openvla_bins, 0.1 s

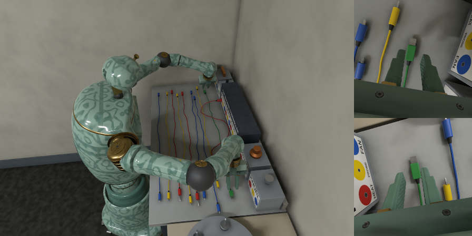R 250 308 1013, 8 94 34, -100 9 0, 26. L 200 -218 1576, -1 41 91, 98 -16 8, 26. Base. Camera 989, -7 -73 -68

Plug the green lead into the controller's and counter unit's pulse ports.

128 129 128 128 128 128 59 128 128 129 128 128 128 59 128 128 128
